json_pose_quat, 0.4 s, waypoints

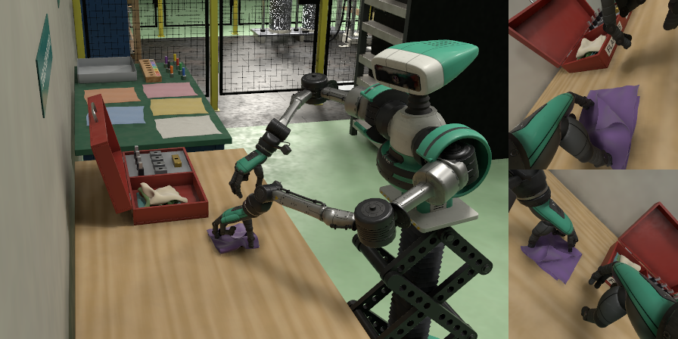R 500 -206 89, 1 0 -100, 99 13 1, 43, tips 15 18 124, 24 76 125, 6 76 125, -10 40 66, -21 39 59. L 582 -49 16, 3 -4 -100, -74 67 -5, 96, tips 16 8 123, 24 -102 125, 6 -102 125, -9 -40 66, -21 -39 59. Base. Camera 961 1474 951, -25 -88 -41, -96 26 2
{"right": {"position": [0.500, -0.206, 0.089], "rotation": [0.002, 0.660, 0.751, 0.003], "gripper": 0.043, "thumb": [0.015, 0.018, 0.124], "index": [0.024, 0.076, 0.125], "middle": [0.006, 0.076, 0.125], "ring": [-0.010, 0.040, 0.066], "little": [-0.021, 0.039, 0.059]}, "left": {"position": [0.582, -0.049, 0.016], "rotation": [0.007, -0.403, 0.915, -0.024], "gripper": 0.096, "thumb": [0.016, 0.008, 0.123], "index": [0.024, -0.102, 0.125], "middle": [0.006, -0.102, 0.125], "ring": [-0.009, -0.040, 0.066], "little": [-0.021, -0.039, 0.059]}, "base": [0.000, 0.000, 0.000]}

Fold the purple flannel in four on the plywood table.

{"right": {"position": [0.501, -0.206, 0.088], "thumb": [0.015, 0.017, 0.124], "ring": [-0.010, 0.040, 0.065], "little": [-0.021, 0.039, 0.058]}, "left": {"position": [0.585, -0.051, 0.012], "rotation": [0.009, -0.404, 0.914, -0.028], "gripper": 0.092, "thumb": [0.015, 0.005, 0.123], "middle": [0.006, -0.103, 0.125], "ring": [-0.010, -0.041, 0.065]}}
